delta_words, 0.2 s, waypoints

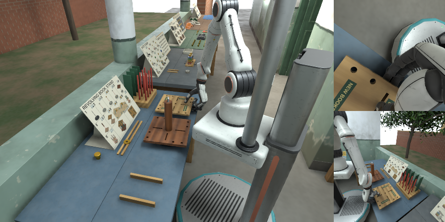R 153 775 1258, -68 73 10, 70 68 -24, 44, tips 22 34 176, 33 99 178, 9 99 178, -14 57 94, -30 56 84. Base. Camera 816, -1 55 84, 100 1 0

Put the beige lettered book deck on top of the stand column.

R left 8 away 2 tipaway 0 open 1t500501500m500501500r500500500l500500500 B500500500
